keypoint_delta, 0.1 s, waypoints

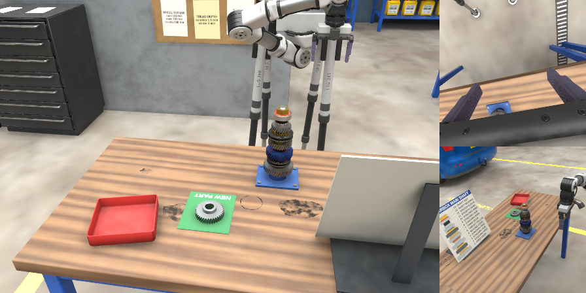R 398 413 1289, 0 100 0, 99 0 -17, 110. Base. Camera 726, -1 52 85, 100 2 0

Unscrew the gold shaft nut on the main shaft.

R499500500500500500500500500 B514447499
